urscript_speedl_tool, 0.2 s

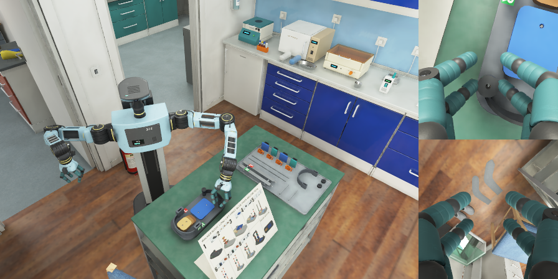R -731 1139 955, 0 100 0, 100 0 2, 37, tips 19 -26 131, 19 27 131, -19 27 131, -19 -27 131. L 46 1224 857, -23 87 -45, -89 0 46, 24, tips 18 21 131, 19 -20 131, -19 -19 131, -19 19 131. Base. Camera 1314, 0 67 74, 100 1 0

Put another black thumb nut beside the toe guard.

speedl(in_tool([0.000, 0.000, 0.000, 0.00, 0.00, 0.00]), a=5) # right
rq_move(170) # right
set_thumb([0.000, 0.000, 0.000]) # right
set_index([0.000, 0.000, 0.000]) # right
set_middle([0.000, 0.000, 0.000]) # right
set_ring([0.000, 0.000, 0.000]) # right
speedl(in_tool([0.000, 0.000, 0.002, 0.00, 0.00, 0.00]), a=5) # left
rq_move(168) # left
set_thumb([0.000, 0.009, 0.000]) # left
set_index([0.000, -0.010, 0.000]) # left
set_middle([0.000, -0.021, 0.004]) # left
set_ring([0.000, 0.023, 0.006]) # left
set_base([0.000, 0.000, 0.00])
